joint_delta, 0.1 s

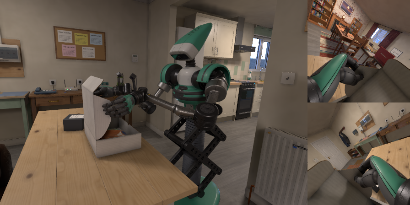R joints 37 14 -28 108 -38 -76 127, 656 -176 1032, 95 17 -27, 20 -98 9, 0, tips 15 37 124, 21 52 125, 4 53 124, -13 52 122, -27 51 109. L joints 64 36 -63 108 -17 -95 154, 648 177 1035, 96 -11 -27, -13 -99 -9, 0, tips 15 -36 124, 21 -52 125, 4 -51 126, -12 -52 122, -27 -56 109. Torso joints 220. Base. Camera 807 875 1205, -47 -86 -21, -88 48 3

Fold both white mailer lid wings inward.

R502493502507516487499499t501510496i500497499m500499499r501495497l501500500 L492490516505513497499499t501493498i499505498m500504498r500503499l500499500 B500500500
